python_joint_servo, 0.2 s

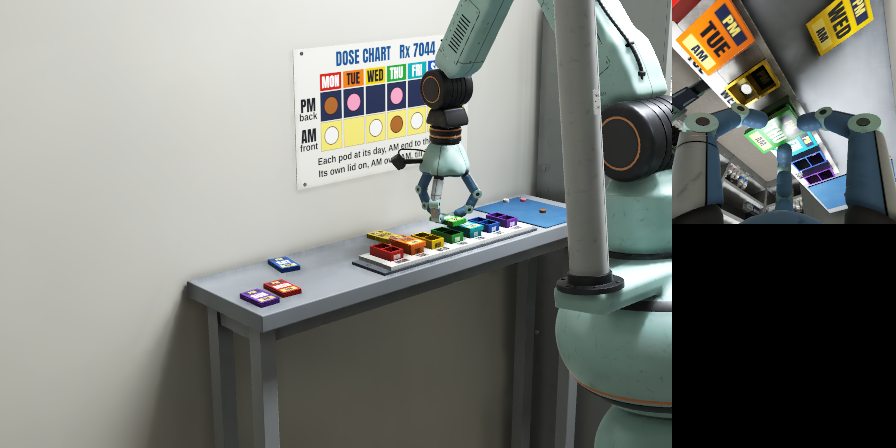R joints 4 24 117 0 31 56, 424 -30 904, 2 -1 -100, 50 -87 2, 38, tips 0 -28 133, 20 13 132, -25 15 133. Torso joints 280. Base. Camera -861 1261 1416, 75 -60 -28, -63 -78 -2
arm.servo_j([0.064, 0.412, 2.036, 0.005, 0.537, 0.983])
arm.gripper.move(0.038)
arm.move_thumb(0.000, -0.028, 0.133)
arm.move_index(0.020, 0.013, 0.132)
arm.move_middle(-0.025, 0.015, 0.133)
torso.move(0.280)
base.move(0.000, 0.000, 0.000)

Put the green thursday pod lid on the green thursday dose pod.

arm.servo_j([0.060, 0.421, 2.053, -0.006, 0.488, 1.018])
arm.gripper.move(0.023)
arm.move_thumb(0.000, -0.024, 0.131)
arm.move_index(0.019, 0.012, 0.131)
arm.move_middle(-0.020, 0.009, 0.130)
